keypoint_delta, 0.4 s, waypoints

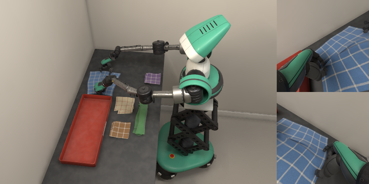R -274 1365 1489, -1 98 -18, -100 1 10, 48, tips 14 3 124, 15 88 125, 7 44 74, -10 41 66, -21 39 59. L -290 1367 1267, 3 99 17, 99 -2 -10, 1, tips 16 -35 121, 17 -58 121, 6 -44 70, -10 -40 63, -21 -39 57. Base. Camera 2229, 0 74 68, 100 0 0

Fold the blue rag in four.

R500502501453501505549501495t502533497i503468496m500500495r500500496l501500496 L499501500505500500496500501t499502502i499497502m500500495r500499496l500499497 B500500500
